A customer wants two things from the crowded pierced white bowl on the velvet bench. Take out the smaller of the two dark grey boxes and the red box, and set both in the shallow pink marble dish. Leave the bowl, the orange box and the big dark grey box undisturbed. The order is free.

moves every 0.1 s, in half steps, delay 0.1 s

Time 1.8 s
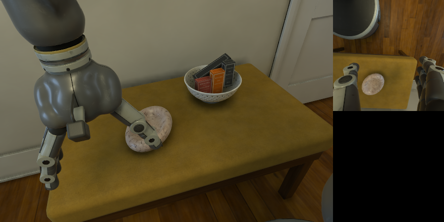C539 R466573313500600500403500474152t500408676i530590678m500590678r470590678e533434293

hold
Ri500503499r500503499
Ri500513494r500513494
Ri500520490r500520490
Ri500528483r500528483
Ri500522485r500522485
Ri500512491r500512491
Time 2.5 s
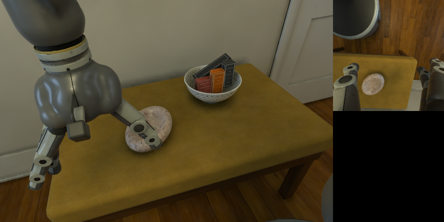C539 R466573313500600500403500474152t500407676i530615665m500590678r470615665e533434293

Ri500506495r500506495
hold
Rt500501500m500499500
R505500509500504500500t500509500m500491500
R510502523501508502500t500512500m500488500
R520506542501514502500t500511499m500489499
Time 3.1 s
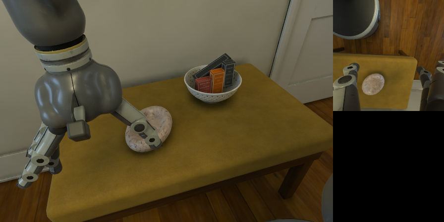C539 R467573314500600500403500475152t500410676i530623658m500587679r470623658e533434293

R531508562500520503500t500509499m500490499
R539512579501526504500t500507500m500489500
R543512588502530503500t500507500m500488500
R544512592502532503500t500507500m500488500
R544512595501532504500t500507500m500488500
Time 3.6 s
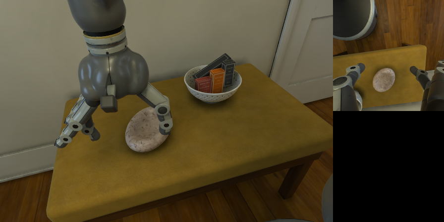C539 R475576332497600502400498496120t500425676i530623658m500568678r470623658e536434300

R544512595502532506500t500508500m500488500
R544512592504532505500t500508499m500488500
R544512592502532503500t500509499m500488500
R545512594502532503500t500509500m500488500
R545514594502532503500t500509500m500488500
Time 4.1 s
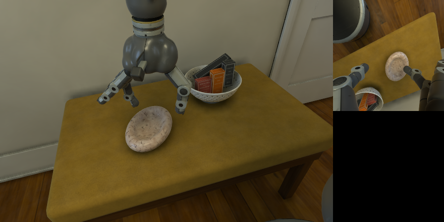C539 R487579358494600504404493527091t500436676i530623658m500550678r470623658e539437310

R544512592504532505500t500510500m500488500
R544512592504532505500t500510500m500488500
R545512594504530505500t500510500m500495500
R545514594502530503500t500512500m500495500
R545512594502532503500t500512500m500497500
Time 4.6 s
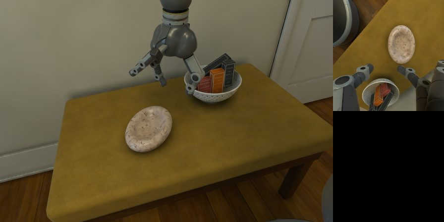C539 R500583384493599508417489555061t500449676i530623658m500533678r470623658e542442322

R544514592504532505500t500512500
R544516592504532505500t500512500
R543518594504532505500t500502500i500501499m500494499r500501499e502540542
R541520592504532505500t500508498i500498502m500484496r500498502
R540524583502530503500t500503499i500501499m500497499r500501499
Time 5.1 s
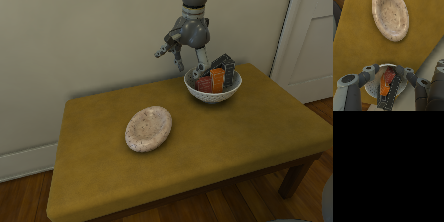C539 R512587411492599512438486577042t500464676i530623658m500529678r470623658e544452334

R537526573502526503500t500510498i500499500m500492498r500499500
R527526555502520503500t500501501i500503497m500509502r500503497
R514522535504510502500t500500501i500504496m500508502r500504496
R506514518504504502500i500503497r500503497
R502506506i500503497r500503497
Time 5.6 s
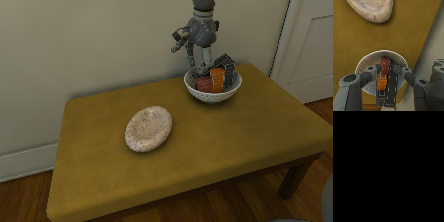C539 R521595429493599515457483589036t500468676i530621661m500528678r470621661e545464345

hold
R499500498500500500500i500503497r500503497
hold
Ri500503497r500503497
Ri500507494r500503497
hold
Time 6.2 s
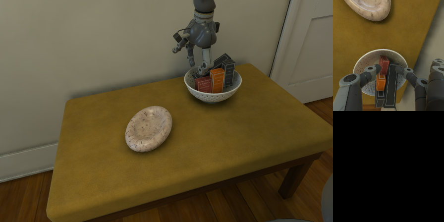C539 R521595429492598516458483589038t500468676i530617663m500529678r470617664e545464345

hold
R504514499r500506495
R507530499r500506495
R508544501
R507550502r500505496
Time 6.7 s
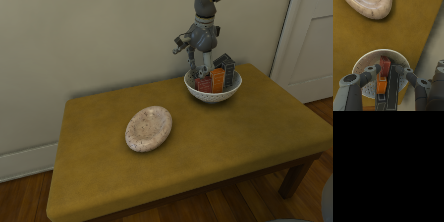C539 R522601429492599515457483589038t500468676i530624657m500530678r470618663e545468347

R506546501r500505496
R503534500r500505496
R500524500r500504496
R500520500
R500512500r500503497
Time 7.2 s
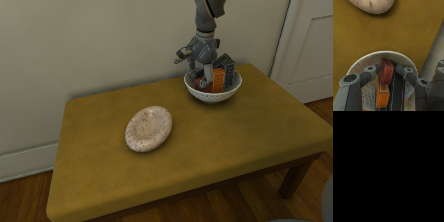C539 R523610430492599515457483589038t500468676i530624657m500530678r470621660e545474350

Rr500505496
R500500500500498500500
Rt500504500m500496500r500502498
Rt500512500m500488500
hold
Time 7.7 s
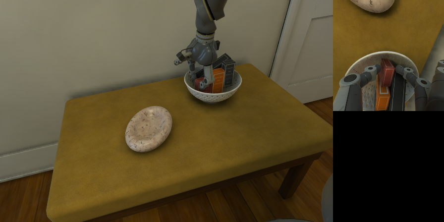C539 R523611430492598515457483588035t500470676i530624657m500528678r470625657e545474350

Rt500504499i500499500m500494498r500499501
Rt500508496i500496503m500484493r500494505
Rt500516493i500493506m500473487r500493506
Rt500518492i500493505m500472487r500492506
R500498500t500521492i500494504m500471488r500492506
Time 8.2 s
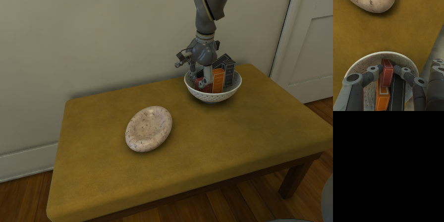C539 R522611430492599515457483588023t500475675i530616665m500521677r470619662e545474350

Ri500495503r500492506
Ri500499501r500492505
Rr500492505
R500496500i500503498r500492505
R498488497r500492505
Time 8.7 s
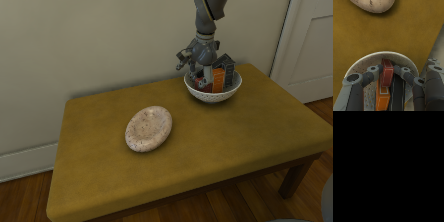C539 R522611430492599515457483589022t500475675i530607671m500521677r470606671e545474350

R495478494r500492504
R495464494
R496450495
R490436490r500496502
R478430482500502500500
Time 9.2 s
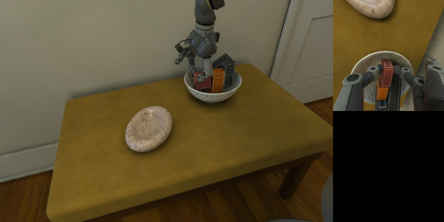C539 R521601428492598516457482588022t500475675i530605672m500521677r470598675e545468347

R453448463500506500500
R433476443499506498500
R421496435499506498500
R421504435498506501500
R423508434498506501500
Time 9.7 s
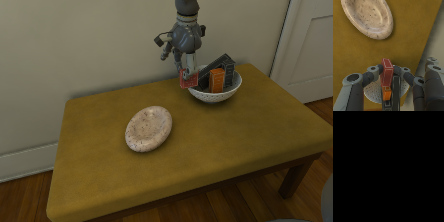C539 R503593413492598516462482591022t500475675i530605672m500521677r470594677e535458334

R421510435500506500500
R421510435500506500500
R424512435498506501500e446506453
R424516435498506501500e447512455
R425518437500506500500
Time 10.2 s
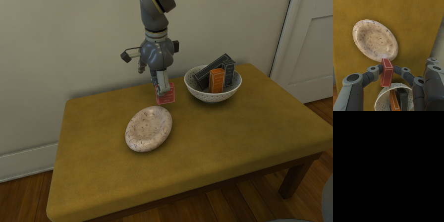C539 R483596397492598516467483593022t500475675i530605672m500521677r470594677e524459325

R434520445500506500500
R444524455500506500500
R463524468
R477520480
R491510492500500503500
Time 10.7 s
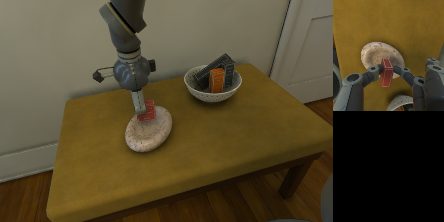C539 R468603384493599516472483594022t500475675i530605672m500521677r470594677e512465315

hold
hold
hold
hold
R502512499502500499500
R503524498
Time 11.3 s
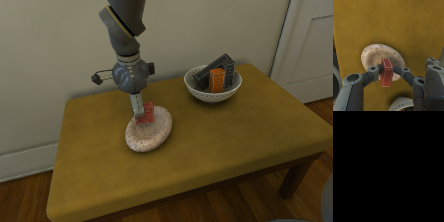C539 R468603383492598516472483594022t500475675i530605672m500521677r470594677e512464316

R503536498500498497500
R505538496502498496500
R503532498502498499500
R500520500
R501512502
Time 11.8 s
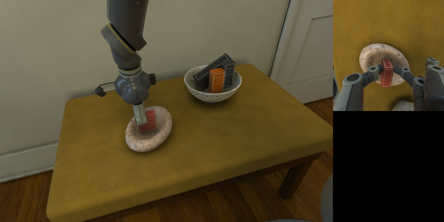C539 R468613383494598517470482594022t500475675i530605672m500521677r470594677e509471317

R499510498t500516494i500502499m500479492
R500506500t500505498i500501500m500493498
R500502500t500499500m500501500
Rt500498500m500502500
Rt500497500m500502500
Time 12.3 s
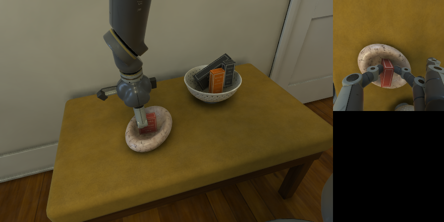C539 R468615383494598517470482594025t500474675i530606672m500522677r470594677e509472318

Rt500496500m500503500
Rt500493500i500509494m500506500r500515492
Rt500495500i500514489m500506500r500522487
Ri500511492r500522486
Rr500515489
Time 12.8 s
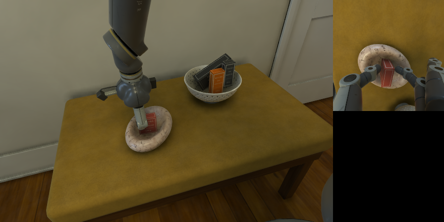C539 R468615383494598517470482594037t500468675i530611668m500529677r470606671e509472318

Ri500505496m500501501r500510492
Ri500505496
Ri500505496r500504497
Ri500505496r500502498
Ri500505496r500501499
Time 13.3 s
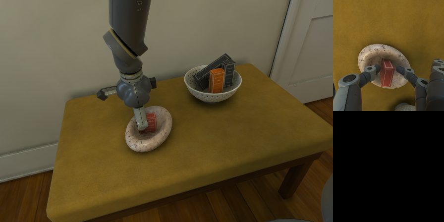C539 R468615383494598517470482594041t500467675i530618663m500531678r470624658e509472318

R500498500t500496501i500505495m500504500
R500486500t500492501m500508500
R504470502t500493500i500504496m500507500
R516456510500494500500i500503497
R532448521499486498500i500503497
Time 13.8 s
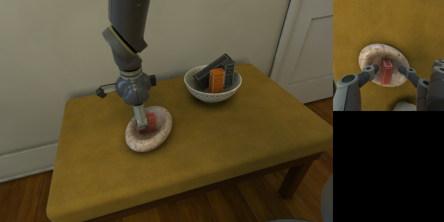C539 R469611383494598517470482594052t500461676i530620661m500537678r470621660e510469317

R546454530498478497500
R557464537499470496500i500503497
R563472542498468494500i500506494
R563474542496466495500
R563476542496466495500i500507494
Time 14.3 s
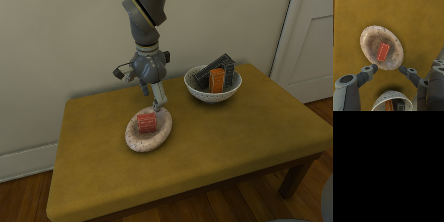C539 R482600392493599515449484584055t500459676i530618663m500538678r470621660e522460324

R564476544498468497500
R564478544498468497500i500503497
R566478542496466495500i500503497
R563478542496466495500
R563476545498468497500i500505496
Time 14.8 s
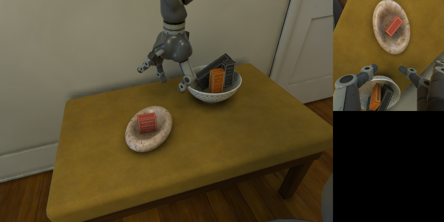C539 R500594403493599510423488563055t500459676i530621660m500538678r470621660e538456334

R564476544498468497500
R564476544498468497500i500503497
R563478542499466496500
R564478544498466494500
R563478542496468495500
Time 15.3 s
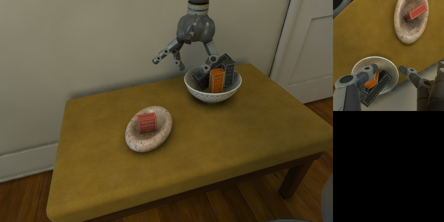C539 R517587415494600506407492535055t500459676i530625657m500538678r470621660e553455341

R564480544498468497500
R566480542498466497500e532510518
R564482544499466496500e529512518
R564484544499468496500
R567488544498468494500
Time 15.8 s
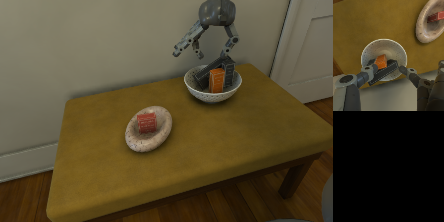C539 R537581428497600502400497500055t500459676i530625657m500538678r470621660e565459348

R563494542496470495500
R555502538498472497500
R539510528500480497500
R524512517502490499500
R511508507500496500500
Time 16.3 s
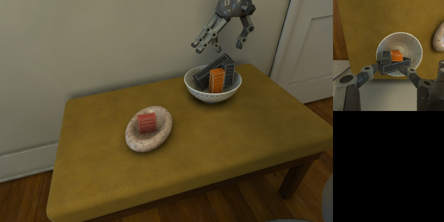C539 R552581438500600500403500475055t500459676i530625657m500538678r470621660e572465353

hold
hold
hold
hold
hold
hold
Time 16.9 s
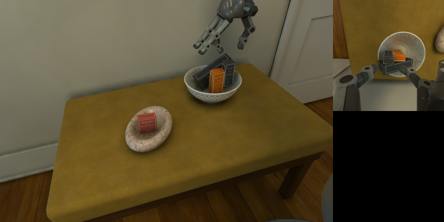C539 R553582439500600500403500474055t500459676i530625657m500538678r470621660e572466354

R500516500
R500532500
R500548500
R499554498
R499548498
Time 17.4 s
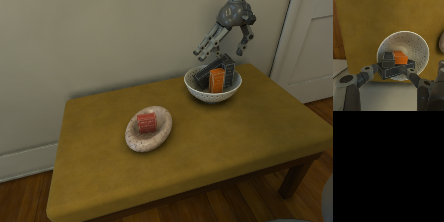C539 R553590439500600500403500474055t500459676i530625657m500538678r470621660e572469355

R500534500
R500524500
R502520499
R500512500
R500504500
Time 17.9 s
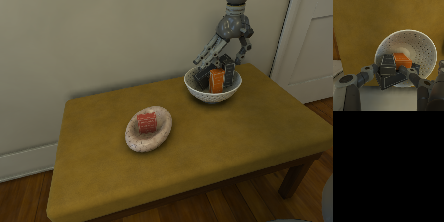C539 R553598438500600500403500474055t500459676i530625657m500538678r470621660e572475358

hold
Rt500504500m500495500
Rt500511500m500489500
Rt500505499i500498502m500491498r500502498
Rt500502500i500500501m500497500r500503497
Rt500504500m500497500
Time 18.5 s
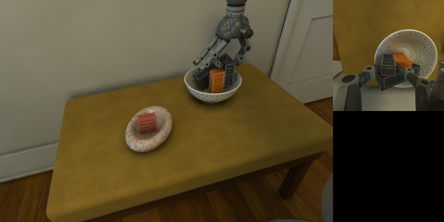C539 R553598438500600500403500474041t500466675i530624657m500530678r470621661e572475358

Rm500501501
hold
Rt500505499i500499500m500488497r500503497
Rt500512496i500496503m500475491r500499500
Rt500517494i500493506m500469488r500495504
